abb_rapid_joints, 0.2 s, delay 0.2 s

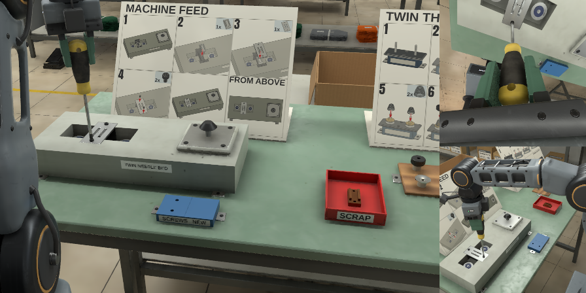R joints -10 16 82 -1 85 -19, 504 75 233, -5 -3 -100, 49 -87 0, 31. Torso joints 458. Base. Camera -324 -314 516, 87 13 -48, 15 -99 -1
MoveAbsJ [-10.0,16.4,81.8,-1.0,85.1,-19.3], vmax, fine, tool0;
g_MoveTo 31.2;
Set_torso [458.3];
Set_base [0.0,0.0,0.0];

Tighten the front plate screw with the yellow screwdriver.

MoveAbsJ [-8.8,16.8,81.9,1.1,85.0,12.6], vmax, fine, tool0;
g_MoveTo 0.0;
Set_base [0.2,0.0,0.0];
